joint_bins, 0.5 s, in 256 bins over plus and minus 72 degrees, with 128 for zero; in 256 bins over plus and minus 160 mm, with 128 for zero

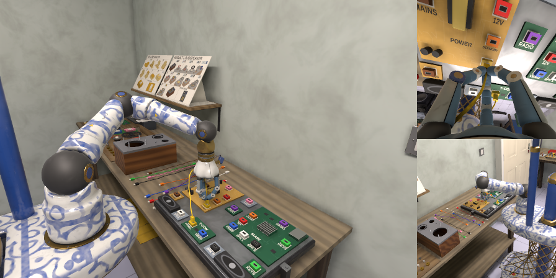R joints -53 70 -83 114 73 74 47, 479 -26 97, 1 -3 -100, -27 -96 3, 2, tips 0 -9 147, 8 5 147, -7 4 146. Torso joints 564. Base. Camera 17 -637 588, 57 75 -33, 80 -60 2

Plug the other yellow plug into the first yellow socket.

129 129 130 128 130 126 128 0 128 129 127 128 128 128 128 128 128 128 128 128 128
